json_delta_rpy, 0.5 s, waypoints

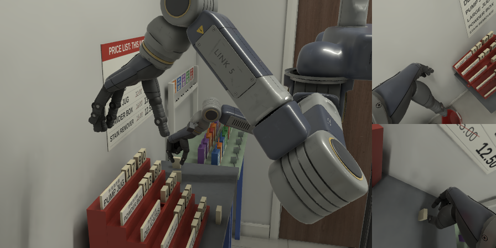R 554 -166 90, 5 0 -100, 100 -5 5, 10, tips 15 29 124, 15 65 125, 7 44 74, -10 40 66, -22 39 60. L 373 418 412, 0 0 -100, -100 0 0, 96, tips 15 12 123, 21 -106 124, 4 -106 125, -13 -107 122, -28 -104 102. Base. Camera 44 961 610, 37 -88 -30, -92 -39 0

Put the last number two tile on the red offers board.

{"right": {"position": {"x": 0.9, "y": -0.5, "z": -1.9}, "rotation": {"roll": 0.2, "pitch": -2.5, "yaw": 58.6}, "thumb": {"thumb_x": 0.1, "thumb_y": 0.0, "thumb_z": 0.0}, "index": {"index_x": 0.2, "index_y": -0.1, "index_z": 0.9}, "middle": {"middle_x": 0.0, "middle_y": 0.1, "middle_z": 0.2}, "ring": {"ring_x": 0.0, "ring_y": -0.1, "ring_z": 0.0}, "little": {"little_x": 0.4, "little_y": 0.1, "little_z": -0.8}}, "left": {"position": {"x": 0.5, "y": 0.1, "z": -0.3}, "rotation": {"roll": 0.2, "pitch": 0.0, "yaw": 0.0}}, "base": {"forward": 0.1, "left": 0.4, "turn_left": 0.0}}
